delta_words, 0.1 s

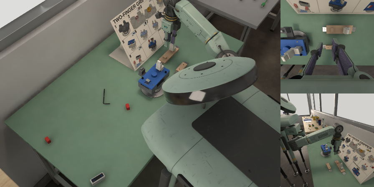R 144 1006 1075, -1 100 -1, 62 1 79, 28. Base. Camera 1173, 0 80 60, 100 0 0

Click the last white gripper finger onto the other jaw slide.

R right 17 down 24 away 45 tipaway 1 B500500500
